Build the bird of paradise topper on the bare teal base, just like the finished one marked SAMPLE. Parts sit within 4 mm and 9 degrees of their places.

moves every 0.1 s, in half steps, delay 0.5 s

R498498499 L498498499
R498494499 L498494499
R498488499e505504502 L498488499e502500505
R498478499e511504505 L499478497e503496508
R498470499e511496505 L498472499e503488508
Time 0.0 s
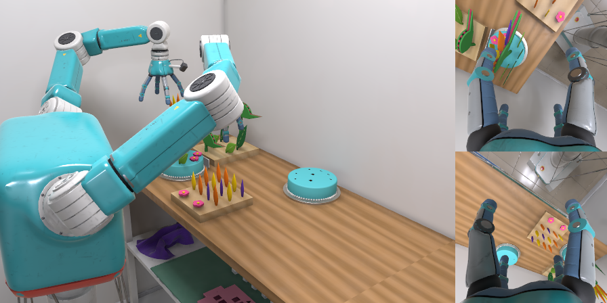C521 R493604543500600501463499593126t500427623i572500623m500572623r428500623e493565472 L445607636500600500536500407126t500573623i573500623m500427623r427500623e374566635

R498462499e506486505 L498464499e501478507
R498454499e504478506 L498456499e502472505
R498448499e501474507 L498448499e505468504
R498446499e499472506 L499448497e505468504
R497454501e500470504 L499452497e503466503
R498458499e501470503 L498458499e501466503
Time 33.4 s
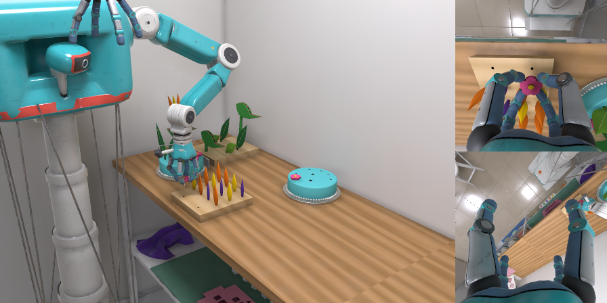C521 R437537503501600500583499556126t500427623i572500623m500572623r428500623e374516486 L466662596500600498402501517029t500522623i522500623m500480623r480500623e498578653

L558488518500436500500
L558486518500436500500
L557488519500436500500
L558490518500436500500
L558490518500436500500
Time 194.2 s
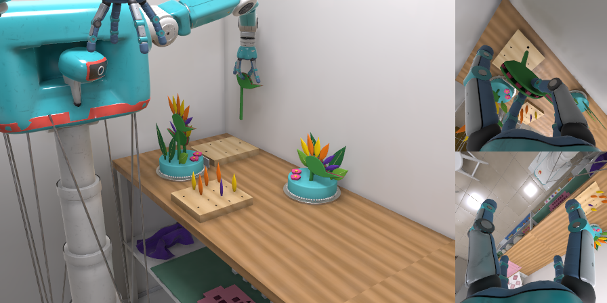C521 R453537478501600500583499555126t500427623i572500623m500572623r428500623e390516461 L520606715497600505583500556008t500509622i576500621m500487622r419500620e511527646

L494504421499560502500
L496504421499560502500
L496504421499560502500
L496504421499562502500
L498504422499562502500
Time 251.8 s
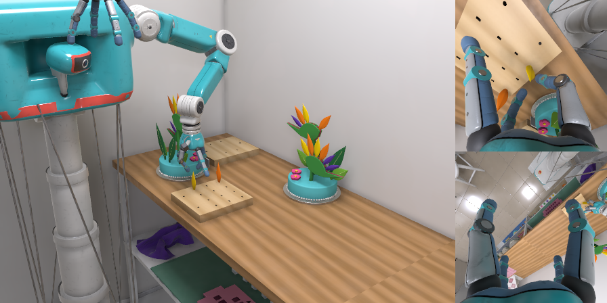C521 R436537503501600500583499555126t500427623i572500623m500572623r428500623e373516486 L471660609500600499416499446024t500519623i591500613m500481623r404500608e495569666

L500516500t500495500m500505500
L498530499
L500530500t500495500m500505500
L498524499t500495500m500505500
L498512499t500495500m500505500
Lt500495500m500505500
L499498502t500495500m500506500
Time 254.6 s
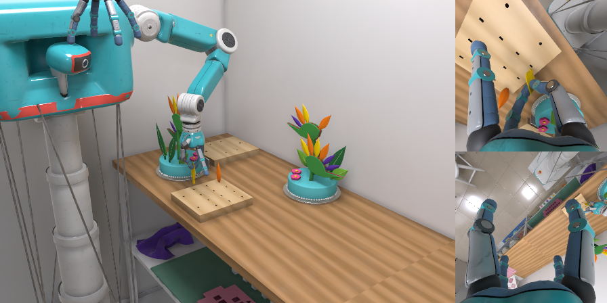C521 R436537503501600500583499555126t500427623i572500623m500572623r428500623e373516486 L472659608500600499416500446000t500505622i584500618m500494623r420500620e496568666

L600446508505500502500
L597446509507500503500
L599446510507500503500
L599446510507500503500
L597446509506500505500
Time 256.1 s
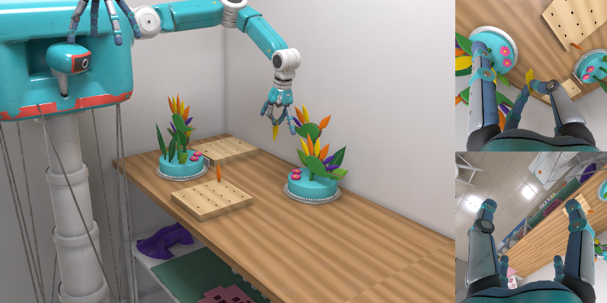C521 R436537503501600500583499555126t500427623i572500623m500572623r428500623e373516486 L545621615493598516416502446000t500505622i584500618m500494622r425500622e505537657

L565472507506500501500
L550496505
L533514504504500500500
hold
L503502503
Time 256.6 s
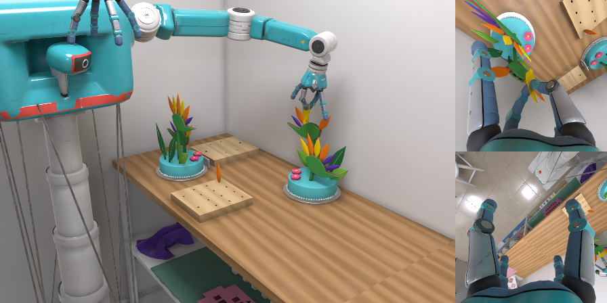C521 R436537503501600500583499555126t500427623i572500623m500572623r428500623e373516486 L570609617490597521416503446000t500505622i584500618m500494622r425500622e512547642

hold
hold
hold
hold
hold
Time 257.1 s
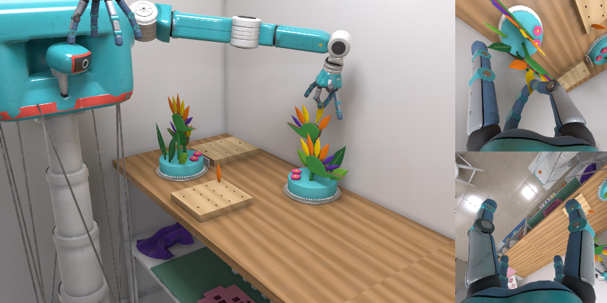C521 R436537502501600500583499555126t500427623i572500623m500572623r428500623e373516486 L580608618489596524416504446000t500505622i584500618m500494622r425500622e515551619

L498496504
hold
hold
L498500504497500501500
L498502505
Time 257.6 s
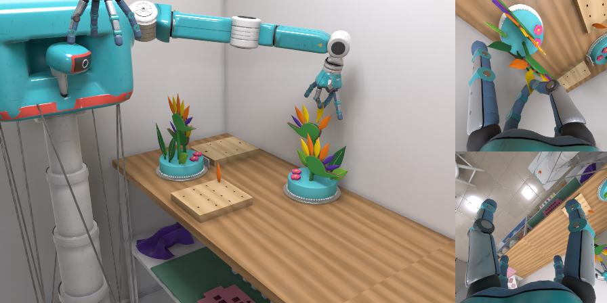C521 R436537502501600500583499555126t500427623i572500623m500572623r428500623e373516486 L580609618489596524416504446000t500505622i584500618m500494622r425500622e515551619

L497508507
L496512509
L497516507
L496516505
L497510503
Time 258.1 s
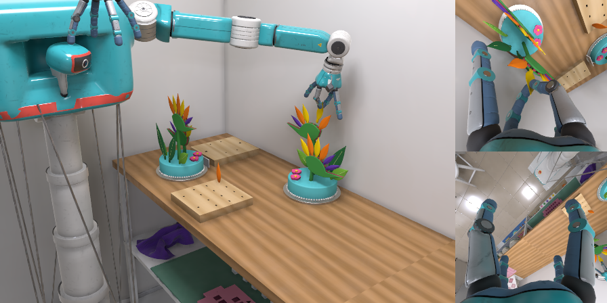C521 R436537503501600500583499555126t500427623i572500623m500572623r428500623e373516486 L580609619489597523416503446000t500505622i584500618m500494622r425500622e515551619

L498502504
hold
hold
hold
hold
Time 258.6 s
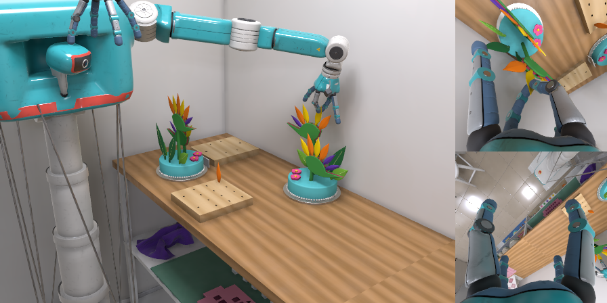C521 R436537503501600500583499555126t500427623i572500623m500572623r428500623e373516486 L579613620488597524416503446000t500505622i584500618m500494622r425500622e515553621

hold
Lt500492495m500512493
L499498502t500501500m500501500
Lt500502500m500499500
Lt500502500m500497500
Lt500503499m500496499
L498492499t500508500i503500498m500491500r494500497
L502474496t500509500i505500496m500490500r488500494
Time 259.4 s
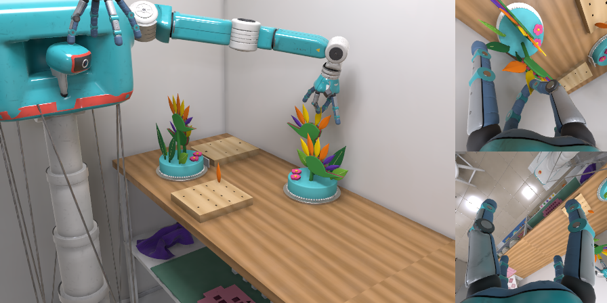C521 R436537503501600500583499555126t500427623i572500623m500572623r428500623e373516486 L579613620489597523416503446000t500506622i584500618m500494623r425500622e514553621

L502456495t500507501i509500493r488500493
L490458498498500499500r489500493
L473468501r494500495
L464474506496500498500t500501500r494500495
L451486506495500498500
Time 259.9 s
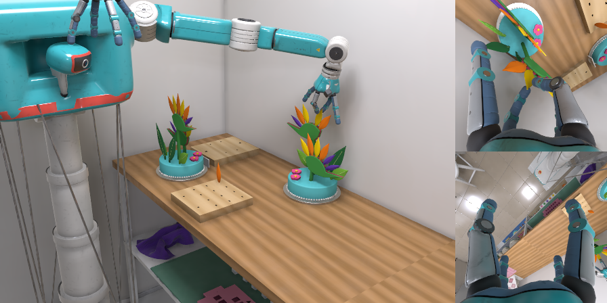C521 R436537503501600500583499555126t500427623i572500623m500572623r428500623e373516486 L579613620488597523416503446012t500513622i585500618m500488623r422500621e515553621

L431502506494500495500r496500497
L418512507494500495500
L407518506493500497500i503500497r496500497
L396522506491500496500r497500497
L393530504491500496500r497500497
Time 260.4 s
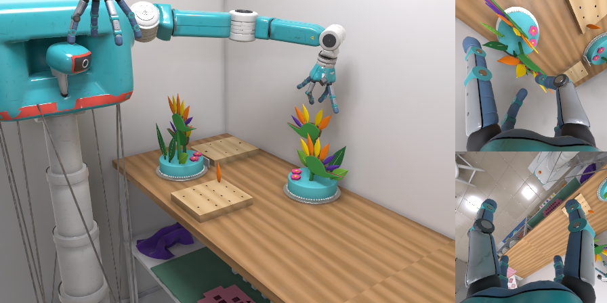C521 R436537503501600500583499555126t500427623i572500623m500572623r428500623e373516486 L574604619490597522416503446023t500518623i590500614m500482623r411500615e514548634

L395536505491500496500i504500497r497500497
L396544506491500496500
L401550505493500497500r497500497
L405558505493500497500i503500497
L409562507494500495500i503500497
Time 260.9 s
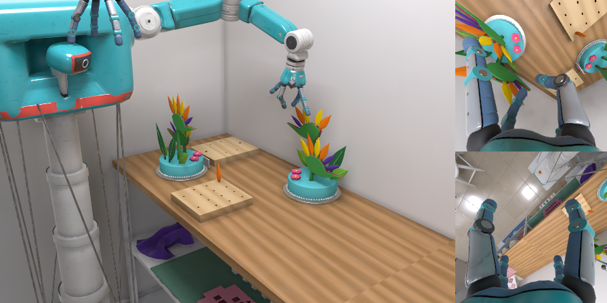C521 R436537503500600500583499555126t500427623i572500623m500572623r428500623e373516486 L549610620495599516416504446024t500518623i590500614m500482623r408500612e505532657

L411564508494500495500i503500497
L412568506493500497500i502500498
L412570506493500497500
L414570505494500495500
L428578504494500495500i502500498
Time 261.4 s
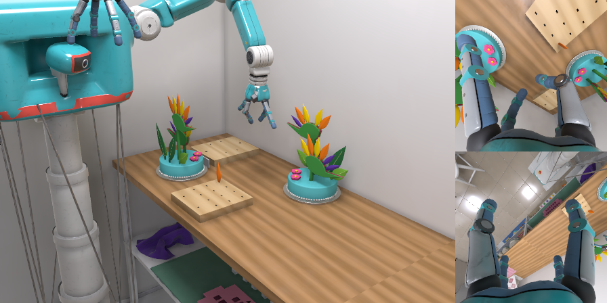C521 R436537503501600500583499555126t500427623i572500623m500572623r428500623e373516486 L522624621498600509416503446024t500518623i593500611m500482623r409500613e499517658

L443584505i502500498
L468574503
L486556502i502500498
L496530500
hold
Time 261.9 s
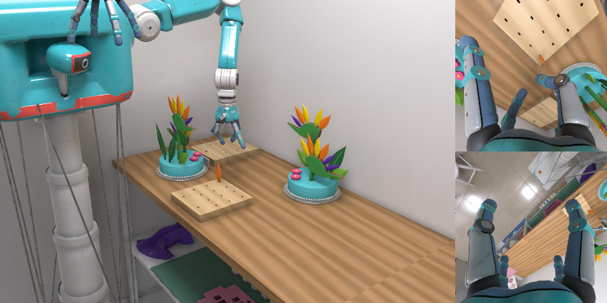C521 R436537503501600500583499555126t500427623i572500623m500572623r428500623e373516486 L498643622501600502416502446024t500518623i592500612m500482623r409500613e501529662

Li504500497
L501496503498500499500
hold
L500498500i503500497
Li503500497
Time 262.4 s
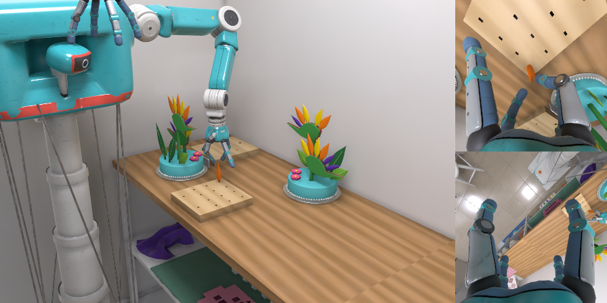C521 R436537503501600500583499555126t500427623i572500623m500572623r428500623e373516486 L492659622502600501416502446024t500518623i590500614m500482623r409500613e499550667

Li503500497
hold
hold
L499514502t500496500m500504500r495500495
L499530502i503500497
L497532501t500495500m500504500
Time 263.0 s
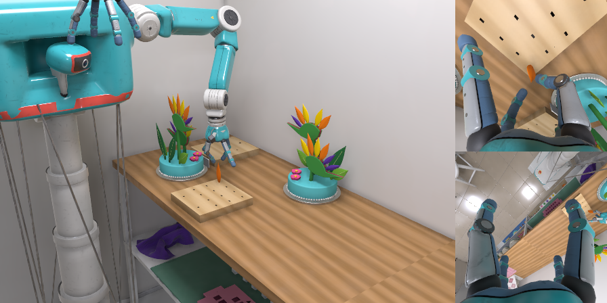C521 R436537503501600500583499555126t500427623i572500623m500572623r428500623e373516486 L492658622502600500416502446024t500518623i593500611m500482623r409500613e499549668

L497524501502500501500t500495500m500505500
Lt500496500
Lt500495500m500505500
L499498502t500495500m500505500
Lt500495500m500505500
Lt500495500m500505500
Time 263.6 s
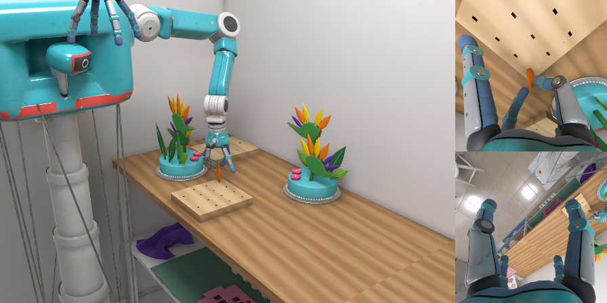C521 R436537503501600500583499555126t500427623i572500623m500572623r428500623e373516486 L492664623502600500416502446015t500514623i593500611m500485623r408500612e498555668

Lt500496500m500505500
Lt500497498m500506497r496500497
L500496500t500491494i501500499m500515490r498500499
L500484500t500485489i498500501m500523483r502500501
L500470500t500484489i496500503m500523483r506500504
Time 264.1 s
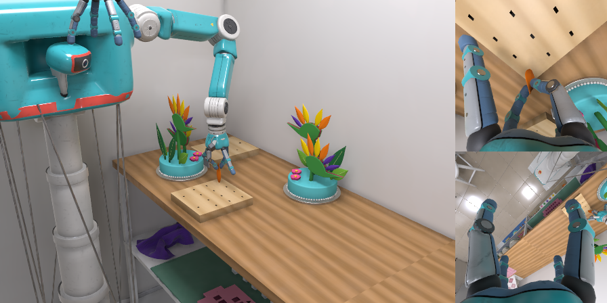C521 R436537503501600500583499555126t500427623i572500623m500572623r428500623e373516486 L492665623502600501416502446002t500507623i593500612m500491624r408500612e498557668

L499458502t500484489i496500503r506500505
L499456502i497500502r504500503
L500472500
hold
L500496500
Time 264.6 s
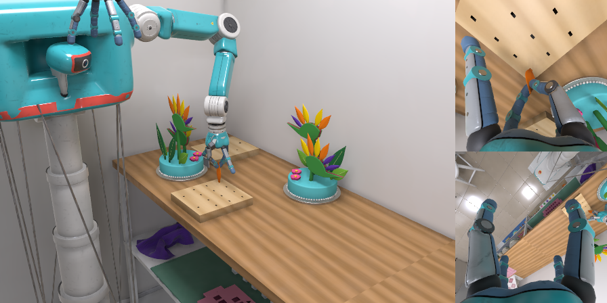C521 R436537503501600500583499555126t500427623i572500623m500572623r428500623e373516486 L492663622502600501416502446000t500505623i590500614m500494623r409500613e498555668

hold
hold
hold
L519484502498500499500i502500499r501500501
L543468502
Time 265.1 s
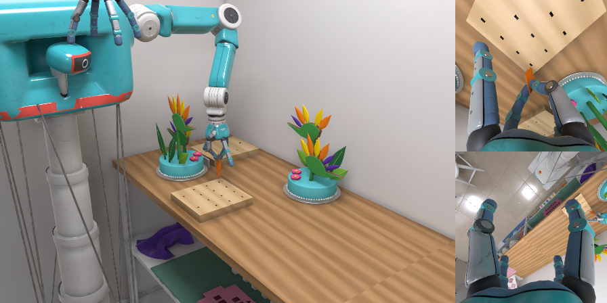C521 R436537503501600500583499555126t500427623i572500623m500572623r428500623e373516486 L492657623502600501416502446000t500505622i583500619m500494623r414500617e499548667

L565454503
L575446504
L582440504498500499500
L583438505
L583440505
L582440504
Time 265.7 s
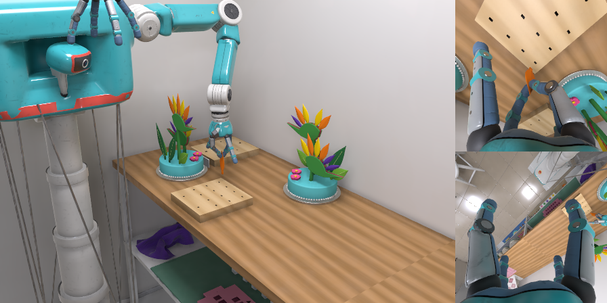C521 R436537503501600500583499555126t500427623i572500623m500572623r428500623e373516486 L497653623502600500416502446000t500505622i583500619m500494623r415500618e500543666

L582440504498500499500
L582440504
L581440506
L579440505
L581440506498500499500
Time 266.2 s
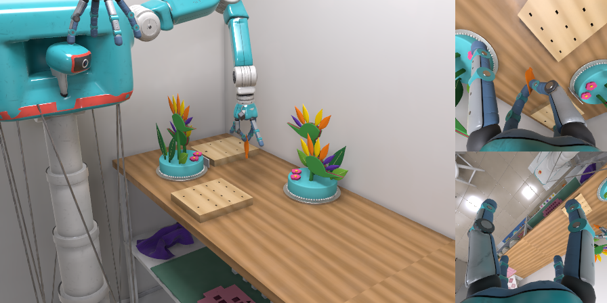C521 R436537503501600500583499555126t500427623i572500623m500572623r428500623e373516486 L519638624503600500416503446000t500505622i584500618m500494623r416500618e501526661

L581440506
L581440506498500499500
L581442506
L581444506
L574450505
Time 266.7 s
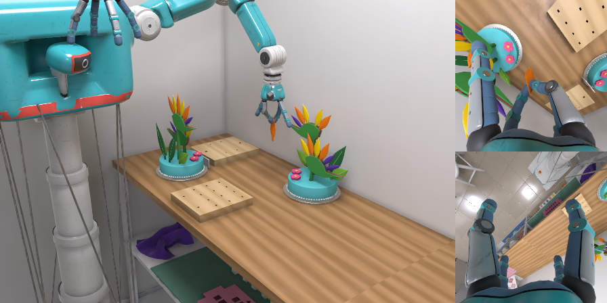C521 R436537503501600500583499555126t500427623i572500623m500572623r428500623e373516486 L541623625504600500416503445000t500505622i584500618m500494623r416500618e500519659

L555480505498500499500
L531508503
L514512502
L504504502
hold
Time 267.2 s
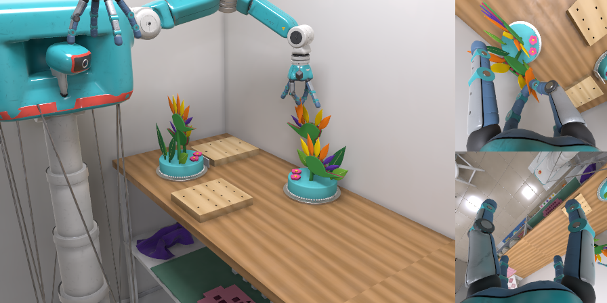C521 R436537503501600500583499555126t500427623i572500623m500572623r428500623e373516486 L564607626504600498416503445000t500505622i584500618m500494623r416500618e503527658

hold
hold
hold
hold
L498500504
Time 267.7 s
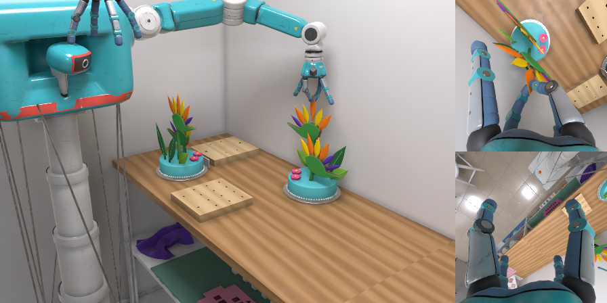C521 R436537503501600500583499555126t500427623i572500623m500572623r428500623e373516486 L573606627505600498416503445000t500505622i584500618m500494623r416500618e506536656

L498506505
L499510506498498499500
L500514504
L499518502500500500500
L500518500
L500510500
L500502500
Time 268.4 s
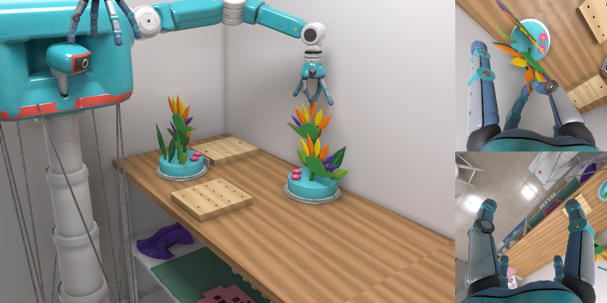C521 R436537503501600500583499555126t500427623i572500623m500572623r428500623e373516486 L573607627505600498416503445000t500505622i584500618m500494623r416500618e506536656

hold
hold
hold
hold
hold
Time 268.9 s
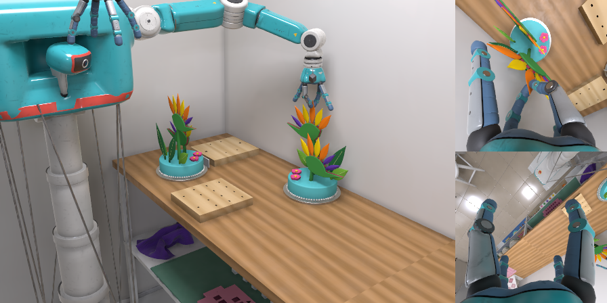C521 R436537503501600500583499555126t500427623i572500623m500572623r428500623e373516486 L573611627505600497417503445000t500505622i584500618m500494623r416500618e506538656

Lt500492495m500512493
L499500502t500501500m500501500r499500500
Lt500501500m500499500
Lt500502500m500497500
L497496501t500503499m500496499
L497492501t500508500i503500498m500492500r497500498
L499474502t500510500i507500494m500490500r493500495
L499454502r491500493
L497438501t500505500i505500496r492500494
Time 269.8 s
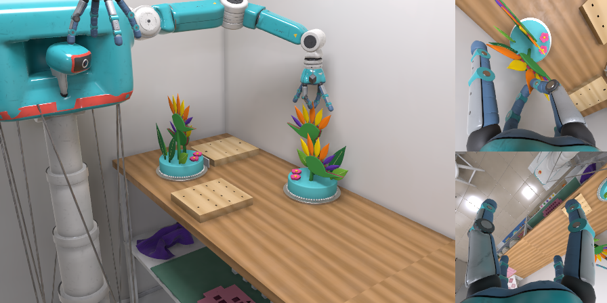C521 R436537503501600500583499555126t500427623i572500623m500572623r428500623e373516486 L573612627505600497417503445002t500507623i584500618m500492623r416500618e506539656

L497428501m500498500r494500495
L499414502i510500492
L499404502r498500498
L500416500i507500494r498500498
L500438500r497500497
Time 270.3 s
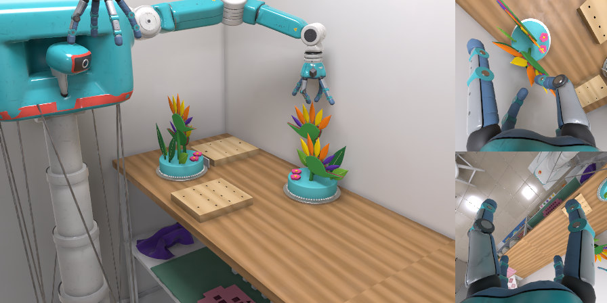C521 R436537503501600500583499555126t500427623i572500623m500572623r428500623e373516486 L573605627505600497417503445021t500517623i587500616m500482623r409500613e506536656

L499468502
L499488502i502500498
Lr497500497
hold
hold
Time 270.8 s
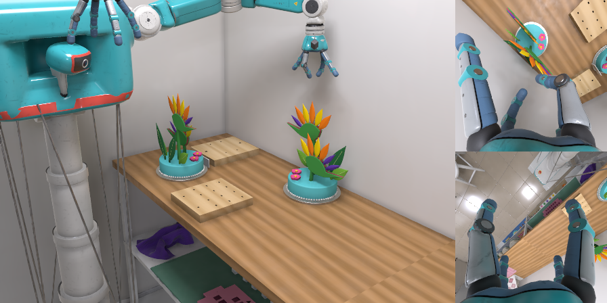C521 R436537503501600500583499555126t500427623i572500623m500572623r428500623e373516486 L573584627505600498417503445024t500519623i595500610m500481623r406500611e503525656

hold
hold
hold
hold
hold
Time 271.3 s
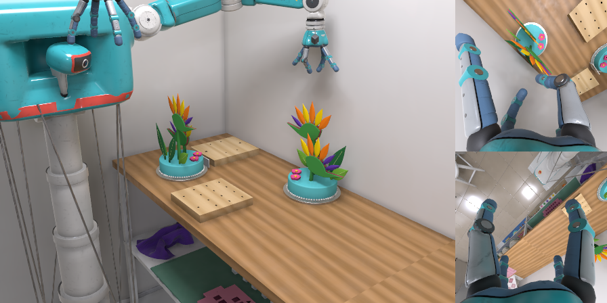C521 R436537503501600500583499555126t500427623i572500623m500572623r428500623e373516486 L573581627505600498417503445024t500519623i595500610m500481623r406500610e503524656

hold
hold
hold
hold
hold
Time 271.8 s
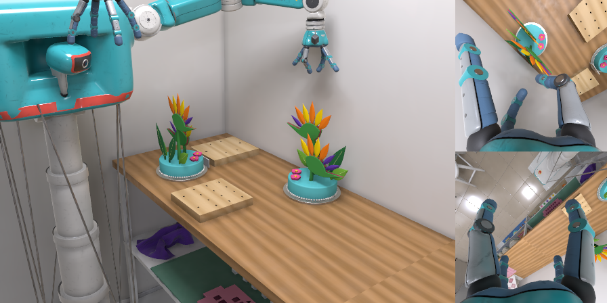C521 R436537503501600500583499555126t500427623i572500623m500572623r428500623e373516486 L573581627505600498417503445024t500519623i595500610m500481623r406500610e503524656

done
